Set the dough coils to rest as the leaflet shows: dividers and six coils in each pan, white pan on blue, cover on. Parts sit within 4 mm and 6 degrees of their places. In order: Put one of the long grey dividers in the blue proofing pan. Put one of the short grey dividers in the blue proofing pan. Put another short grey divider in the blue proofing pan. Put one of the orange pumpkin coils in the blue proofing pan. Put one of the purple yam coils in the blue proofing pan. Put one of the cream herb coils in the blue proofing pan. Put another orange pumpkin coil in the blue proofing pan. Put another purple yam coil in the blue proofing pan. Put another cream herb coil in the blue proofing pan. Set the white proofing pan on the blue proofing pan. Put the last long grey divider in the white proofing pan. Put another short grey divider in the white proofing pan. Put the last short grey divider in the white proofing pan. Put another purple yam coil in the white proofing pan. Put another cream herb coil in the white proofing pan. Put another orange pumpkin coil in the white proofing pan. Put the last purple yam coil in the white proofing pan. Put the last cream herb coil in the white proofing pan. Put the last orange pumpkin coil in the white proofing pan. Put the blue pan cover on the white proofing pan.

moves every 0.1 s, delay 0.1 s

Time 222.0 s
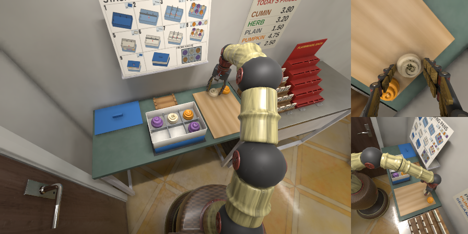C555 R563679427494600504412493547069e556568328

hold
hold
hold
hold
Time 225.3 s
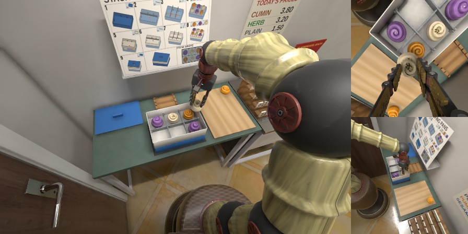C555 R525645370494600504411493545037e543533274

R462500453
R464500455499499501500
R467500459
R474500469
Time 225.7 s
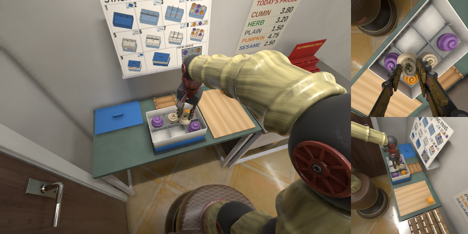C555 R509645351494600504411493545037e542531260

R483500479
R492499489
hold
hold
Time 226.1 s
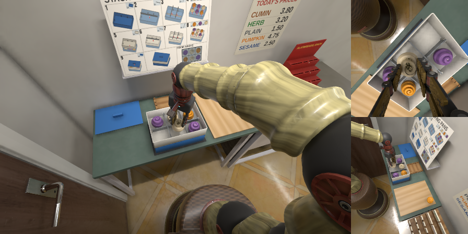C555 R503646344494600503411493545037e543530255

hold
hold
hold
hold
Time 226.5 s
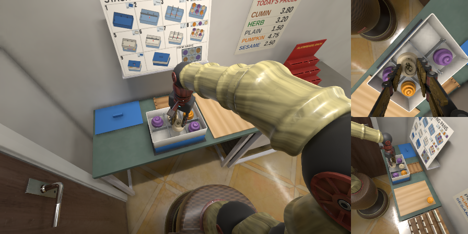C555 R503646344494600503411493545037e543530255

hold
hold
hold
hold
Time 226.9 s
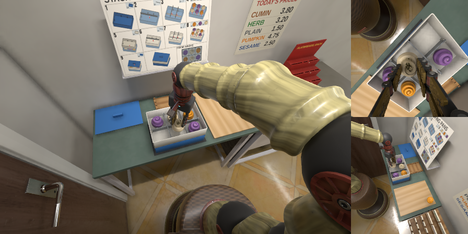C555 R503646344494600503411493545037e543530255

hold
hold
hold
hold
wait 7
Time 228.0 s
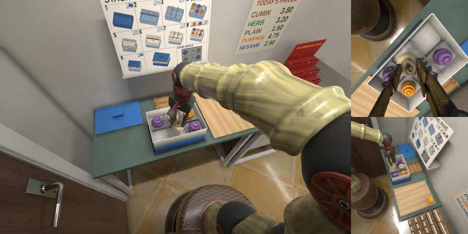C555 R502646344494600503411493545037e543530255

hold
hold
R501509501
R501521503
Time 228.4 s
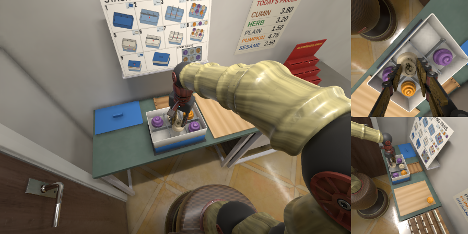C555 R502646344494600503411493545037e543530255

R501530502
R501531500501499500500
R501526498
R501518498501500500532
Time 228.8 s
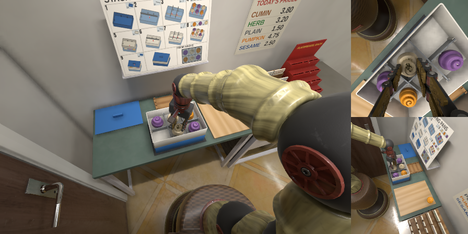C555 R503659345494600503410494544037e541532261

R501508499
hold
hold
hold
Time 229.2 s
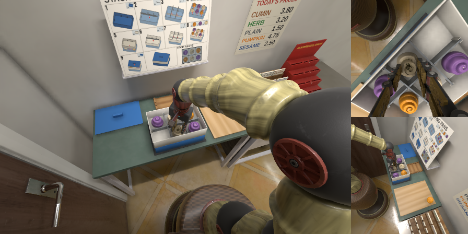C555 R503663345494600503410493544039e540533263

hold
hold
hold
hold
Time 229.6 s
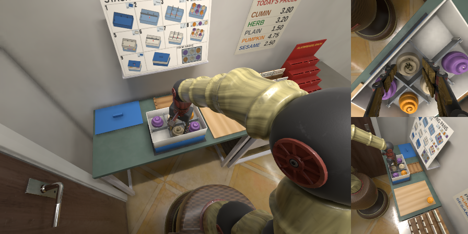C555 R503663345494600503410493544067e539533263

hold
hold
R501496499
R501492499
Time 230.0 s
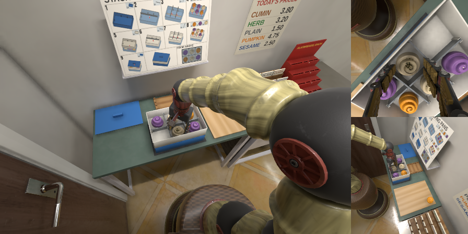C555 R503663345494600503410493544069e539533263

R501488499
R501486499
R501485499
R501486499
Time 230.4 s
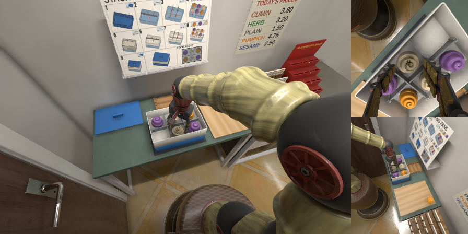C555 R503658345494600503410493544069e540532261

R501490499
hold
hold
hold
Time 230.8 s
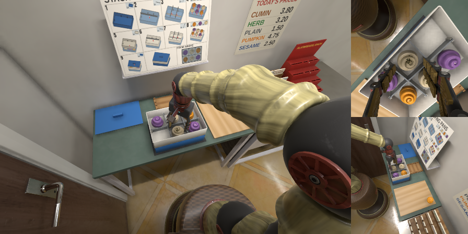C555 R503655345494600503410493544069e541532260

R504487503500501500500
R509477508500502500500
R522479521500506500500
R534490534500510500500
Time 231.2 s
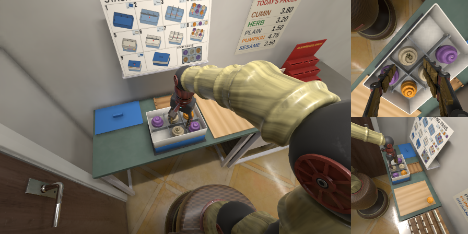C555 R505650348494600503411493546069e542531259

R540497543500511500500
R542499545500512499500
R543500545500512499500
R543500544500512499500
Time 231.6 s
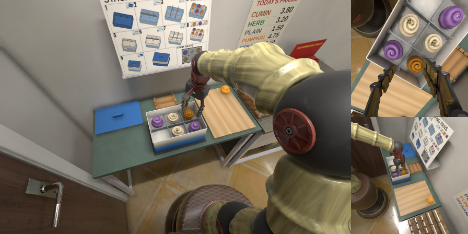C555 R522649366494600503421493561069e542532269

R543503543501512499500
R542506544501512499500
R542511544501512499500
R542515543501512499500
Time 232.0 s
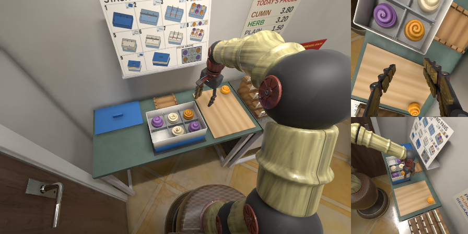C555 R539651385495600504433494574069e545537285

R541517543501512499500
R541517543501511499500
R541517543502511499500
R541517542502511499500
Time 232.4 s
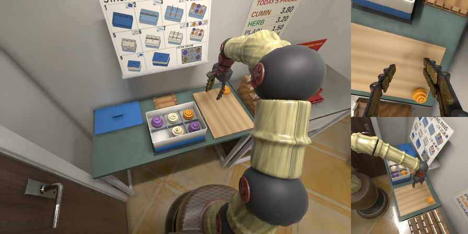C555 R557658403496600504446495584069e551545302

R540517542502512500500
R540517542501512500500
R539517541501511499500
R535516538502510499500
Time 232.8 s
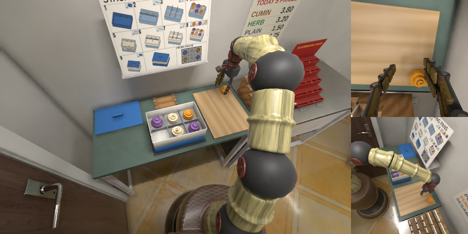C555 R574666422497600505462495592069e558558319

R527512528502508499500
R518507518501505499500
R508502509
R502500502501501500500
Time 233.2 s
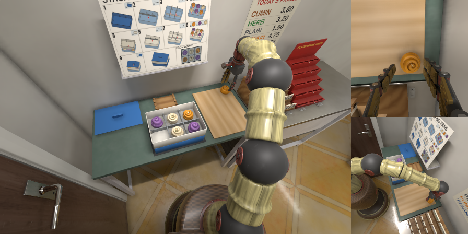C555 R584671432498600505471494595069e564570329

hold
R499498499
hold
hold
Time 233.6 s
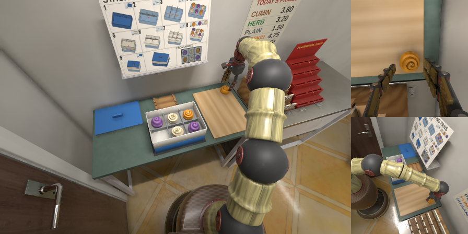C555 R584671433498600506471494596069e565571330

R499498499
R498498499
hold
hold
hold
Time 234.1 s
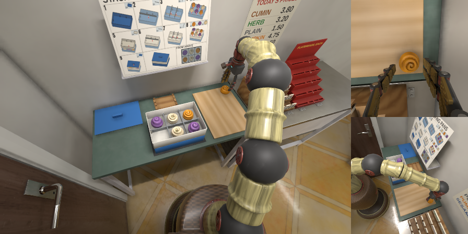C555 R584671433498600506471494596069e564571330

R500506499501500500500
R500513500
R500516500501500499500
R500513500
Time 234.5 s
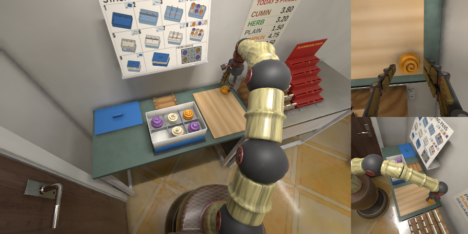C555 R584674433498600507471493596069e565572331

R499506499
R499500499
hold
R500498499500500500466
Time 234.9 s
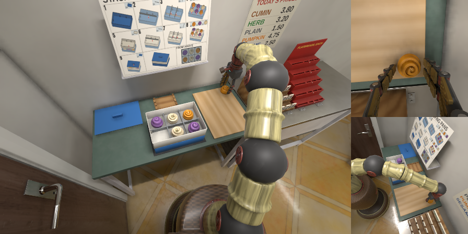C555 R584678433499600507471493596069e564573331

hold
hold
hold
hold
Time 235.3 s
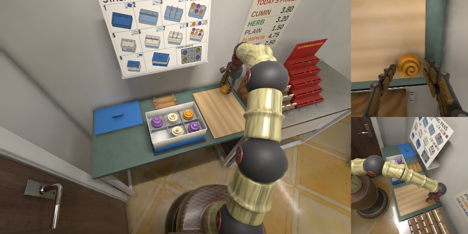C555 R584678433499600507471493596065e564573331

hold
hold
hold
hold
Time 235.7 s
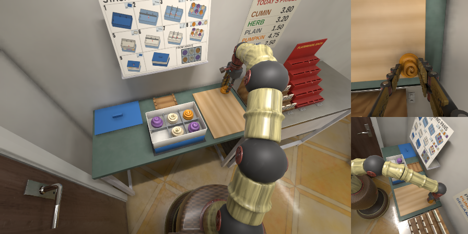C555 R584678433499600507471493596037e564573331

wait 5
R500499498
hold
hold
hold
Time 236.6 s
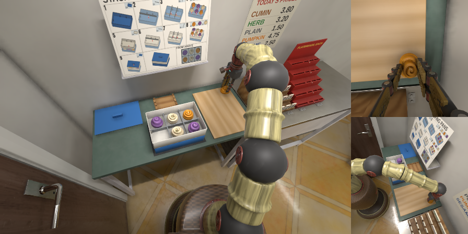C555 R584678433499600507471493596036e564573331

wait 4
R500486499
R499473498
R497462495501501500500
R492459489500502500500
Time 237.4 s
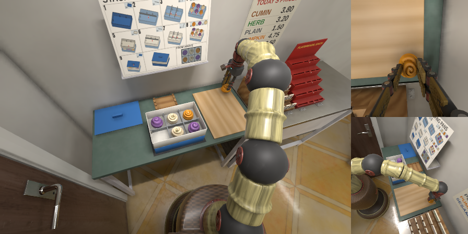C555 R584672433499600507471493596036e564571329

R481465476500504500500
R471474464499506500500
R464480457499508500500
R461481457499509500500
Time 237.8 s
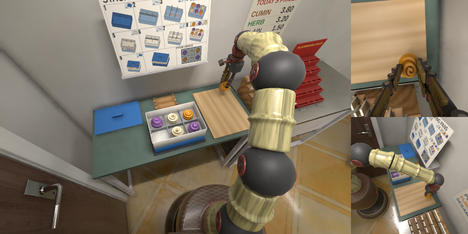C555 R575659422499600507478493597036e560559319

R459482459499509501500
R458482461499509501500
R456481463499509501500
R454481464499509500500
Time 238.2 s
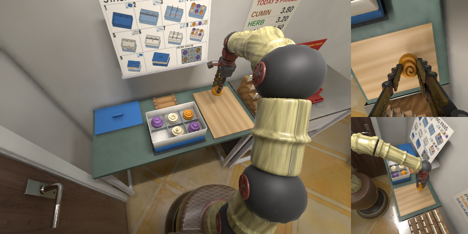C555 R558652405500600508492492599036e552546303

R454482465499509500500
R454484464499509501500
R455488463499510501500
R455493461499510501500
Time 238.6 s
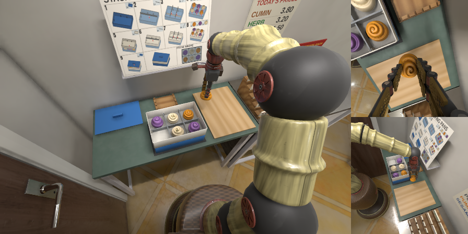C555 R538645390501600508506492600036e545538289

R456497460499509501500
R456499459499509501500
R457499459499509501500
R457500459499509501500
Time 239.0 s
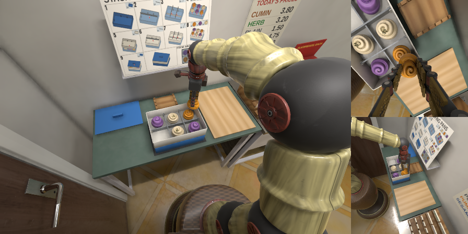C555 R519645373502600507520492598036e540534276

R457500459499510501500
R457500459499510501500
R456499459499509501500
R457499459499509501500
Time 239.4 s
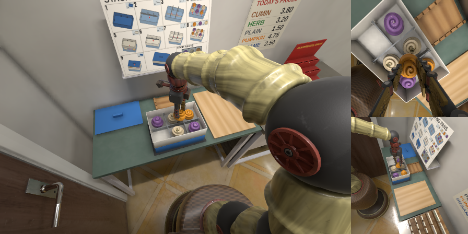C555 R501645356504600507533492594036e538532266

R459499461499509502500
R462500464500508502500
R471499472500506501500
R481499481499504501500
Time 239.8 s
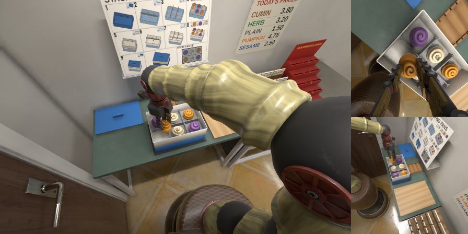C555 R484646340504600507545492589036e538531259

R491499491
R497499496499501501500
R500498499
hold
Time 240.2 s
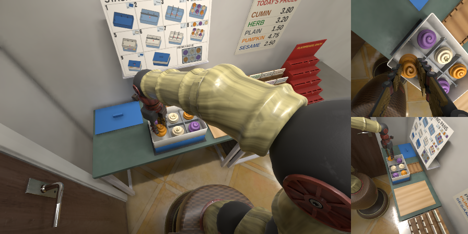C555 R481646337504600506547493588036e537531258

hold
hold
hold
R502498500
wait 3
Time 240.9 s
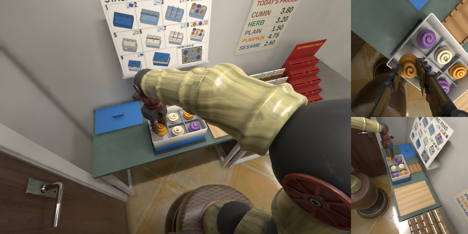C555 R481646337503600506548493588036e537531259

R502509499
R502521499
R502530499
R501531499
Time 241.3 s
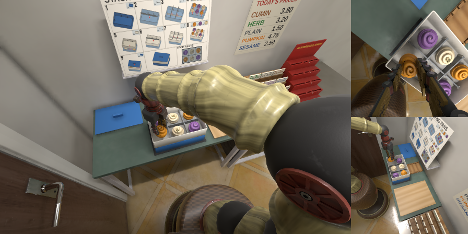C555 R481650337504600506547493588036e536532260

R501526499
R501517499501500500532
R501508498
hold
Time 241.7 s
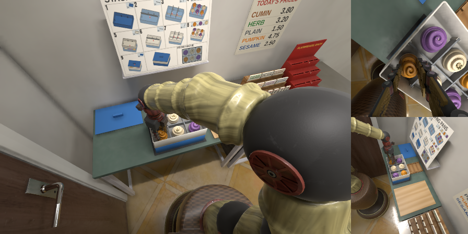C555 R481662337504600506547493588036e532534264

hold
hold
hold
hold
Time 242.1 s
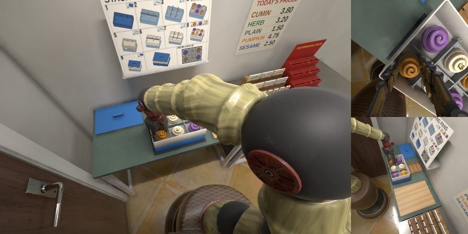C555 R481663337504600506547493588056e532534265

hold
hold
R501495499
R501492499
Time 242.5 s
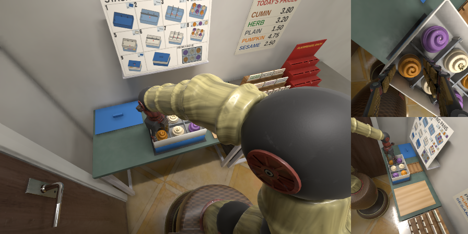C555 R481663337504600506547493588068e532534265

R501488500
R501486499
R501485499
R501486499
